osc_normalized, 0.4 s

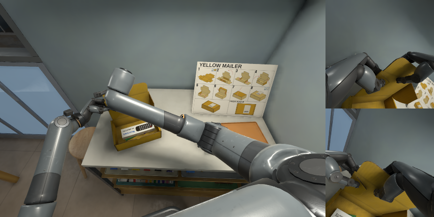R 632 21 215, 10 1 -99, 99 4 10, 16, tips 16 29 123, 25 61 124, 6 62 124, -14 62 121. L 625 82 185, 4 -97 -23, -100 -5 4, 1, tips 17 -32 122, 24 -49 124, 6 -51 123, -13 -52 119. Base. Head -17 50. Camera 122 -22 693, 61 -19 -77, -29 -96 0

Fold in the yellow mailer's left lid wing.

[0.027, 0.029, 0.186, -0.003, -0.035, 0.000, 0.07, 0.002, -0.076, 0.000, 0.005, 0.096, 0.002, 0.000, 0.091, 0.001, -0.006, 0.081, 0.000, 0.000, 0.000, 0.000, 0.000, 0.000, 0.000, 1.00, 0.000, 0.000, 0.000, 0.000, 0.000, 0.000, 0.000, 0.000, 0.000, 0.000, 0.000, 0.000, 0.000, 0.000, 0.000, 0.000, 0.000]
